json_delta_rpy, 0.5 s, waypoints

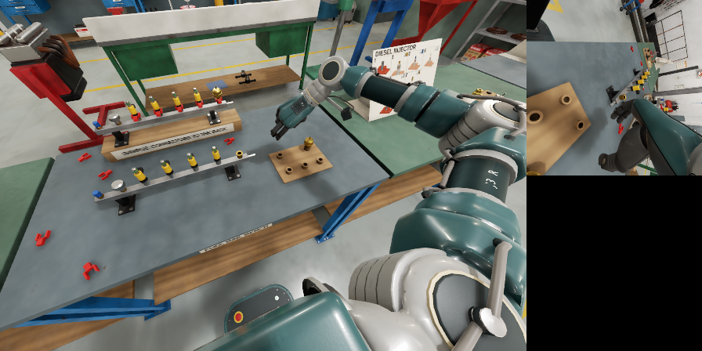R 555 -292 148, 46 0 -89, -22 97 -12, 64, tips 15 7 124, 24 86 125, 6 86 125, -10 40 66, -21 39 59. Base. Camera 122 -33 554, 55 -22 -80, -37 -93 0

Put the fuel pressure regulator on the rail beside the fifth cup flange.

{"arm": {"position": {"x": -2.9, "y": -129.5, "z": -35.5}, "rotation": {"roll": 8.3, "pitch": -5.4, "yaw": 2.5}, "thumb": {"thumb_x": 0.1, "thumb_y": 0.1, "thumb_z": 0.0}, "index": {"index_x": 0.1, "index_y": -0.4, "index_z": 0.0}, "middle": {"middle_x": 0.1, "middle_y": 0.2, "middle_z": 0.0}, "ring": {"ring_x": 0.0, "ring_y": -0.1, "ring_z": -0.8}, "little": {"little_x": 0.6, "little_y": 0.0, "little_z": -0.6}}, "base": {"forward": -0.1, "left": 0.0, "turn_left": 0.0}}
